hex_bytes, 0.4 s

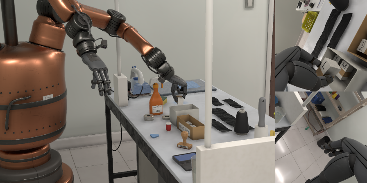R -126 354 1380, 0 100 0, 53 0 -85, 81, tips 13 -10 103, 18 89 104, 3 90 105, -11 90 102. L 164 543 1908, -3 99 16, -99 -1 -14, 5, tips 13 -26 104, 13 -52 106, 5 -36 58, -8 -35 52. Camera 656, -1 26 97, 100 3 0

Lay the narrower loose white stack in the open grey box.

8008008008008008000008008008008008008008008008008008008007EB6E388C7C57FE665F8080080080080080080080080080C80080D80B
